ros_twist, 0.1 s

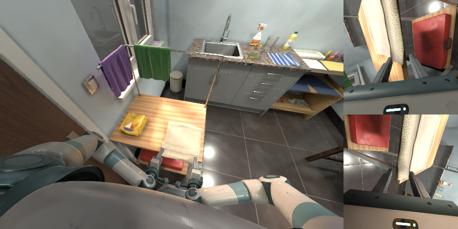R 370 -76 816, 79 0 -61, 61 0 79, 56. L 369 154 815, 79 0 -61, -61 0 -79, 56. Base. Head 14 52. Camera 126 19 1620, 60 15 -79, 24 -97 0

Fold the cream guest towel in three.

right_twist: {linear: {x: 0.015, y: -0.003, z: -0.008}, angular: {x: 0.00, y: 0.00, z: 0.00}}
right_gripper: {position: 0.056}
left_twist: {linear: {x: 0.017, y: -0.004, z: -0.005}, angular: {x: 0.00, y: 0.00, z: 0.00}}
left_gripper: {position: 0.056}
cmd_vel: {linear: {x: 0.000, y: 0.000}, angular: {z: 0.00}}
head: {pan: 0.00, tilt: 0.00}
